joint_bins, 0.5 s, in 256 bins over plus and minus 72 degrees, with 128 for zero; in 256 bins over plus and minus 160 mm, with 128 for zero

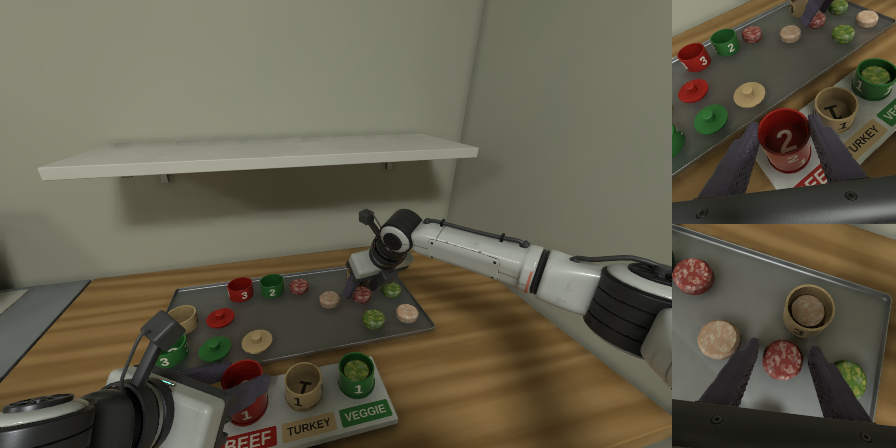R joints 83 35 -85 70 68 -61 -150, 706 -224 31, 53 8 -85, 17 -99 1, 60. L joints 92 44 -102 132 -143 58 73, 481 41 81, 64 -42 -64, -54 -84 0, 59. Torso joints 343. Base. Camera 159 -23 467, 88 -22 -41, -24 -97 0

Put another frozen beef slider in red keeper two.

129 129 128 130 128 127 129 86 129 128 129 129 130 129 127 147 128 128 128 128
